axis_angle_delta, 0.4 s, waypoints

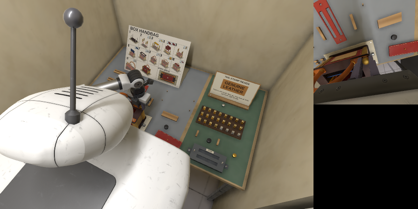R 535 148 144, 0 0 -100, -7 -100 0, 19. Base. Camera 96 -206 1007, 47 27 -84, 44 -89 -4

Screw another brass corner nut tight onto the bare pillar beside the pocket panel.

position: 0.0 0.0 0.0; rotation: 0.00 -0.01 -1.00 50.6; gripper: 0.0
base: 0.0 0.0 0.0
